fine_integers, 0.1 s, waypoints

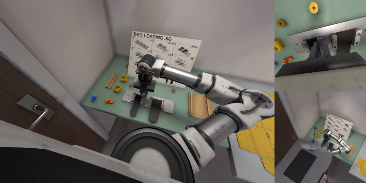R 581 77 878, 0 0 -100, -2 -100 0, 15. Base. Camera 241 20 1376, 57 16 -81, 27 -96 0
58100,7719,87755,-31371,293,73,1471,0,0,0

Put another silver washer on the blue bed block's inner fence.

58201,7745,87555,-31366,292,60,0,33,-40,-3
